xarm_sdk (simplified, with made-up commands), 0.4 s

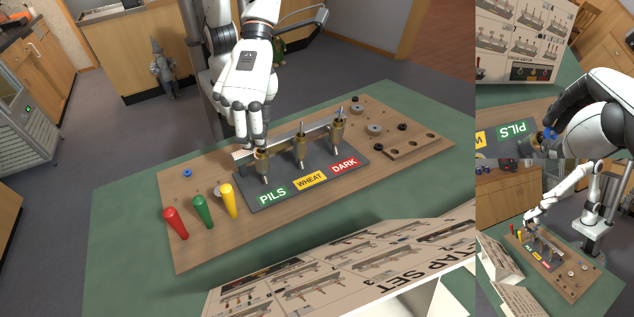R 647 -113 184, 0 0 -100, 69 -73 0, 17, tips 20 47 177, 34 85 178, 9 86 178, -14 60 84, -30 57 76. Base. Camera 1019 -262 518, -69 16 -70, 36 92 -14
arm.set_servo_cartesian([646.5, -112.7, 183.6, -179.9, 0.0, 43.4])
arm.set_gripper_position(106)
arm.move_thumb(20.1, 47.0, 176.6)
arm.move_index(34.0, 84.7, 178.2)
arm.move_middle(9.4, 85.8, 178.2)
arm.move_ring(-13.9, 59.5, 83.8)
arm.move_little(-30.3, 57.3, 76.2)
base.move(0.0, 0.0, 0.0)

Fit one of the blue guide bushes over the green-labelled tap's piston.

arm.set_servo_cartesian([646.9, -112.7, 159.9, -180.0, -0.1, 43.4])
arm.set_gripper_position(11)
arm.move_thumb(21.1, 52.0, 175.6)
arm.move_index(33.7, 81.8, 177.5)
arm.move_middle(8.4, 82.8, 176.2)
arm.move_ring(-14.1, 59.8, 83.4)
arm.move_little(-29.7, 57.2, 76.3)
